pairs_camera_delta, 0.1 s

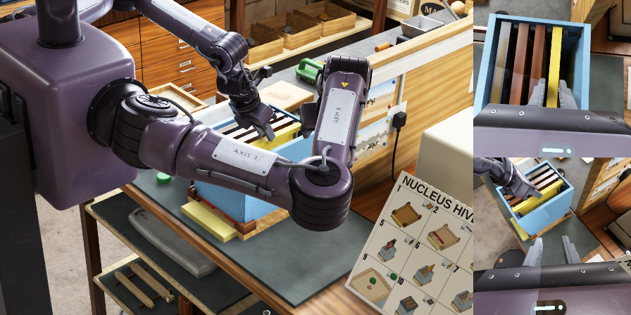R 171 -55 1556, -13 30 94, 98 -8 17, 35. L 73 -61 1815, 37 55 75, 66 41 -63, 24. Base. Camera 1148, 2 -85 -53

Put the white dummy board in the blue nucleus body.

R: position x=+0 y=+0 z=+0 rotation rx=-0.1 ry=+0.0 rz=+0.0 | L: position x=-17 y=-28 z=+10 rotation rx=-0.1 ry=+0.1 rz=-0.1 grip=+16 | base forward=+0 left=+0 turn_left=+0.0
